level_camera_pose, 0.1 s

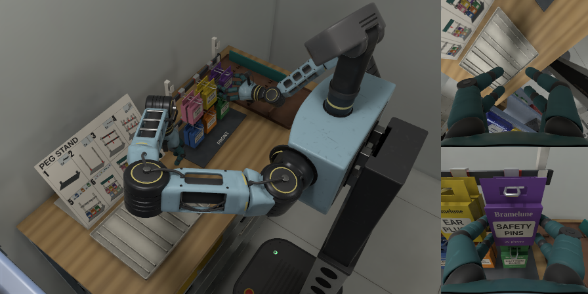R 27 1020 1157, -81 21 55, 56 -1 83, 65, tips 18 -41 131, 19 40 131, -19 40 131, -19 -41 131. L -162 936 719, 0 100 0, 99 0 15, 33, tips 19 25 131, 19 -25 131, -19 -25 131, -19 25 132. Base. Camera 2015, 0 77 63, 100 0 0
R507755539419521555556499583065t500500500i500500500m500500500r500500500 L460734430500600500599500515033t500500500i500500500m500500500r500500500 B500500500

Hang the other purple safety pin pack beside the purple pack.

R503756542419521555556499583050t500506500i500490500m500490500r500510500 L460734430500600499599500515034
